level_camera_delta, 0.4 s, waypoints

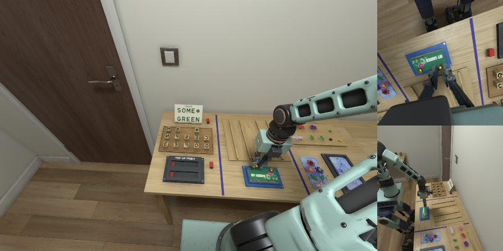R 292 594 325, 0 100 0, -99 0 11, 15. Base. Camera 682, 0 74 67, 100 0 0

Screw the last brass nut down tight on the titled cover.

R498522504500500500492 B500500500
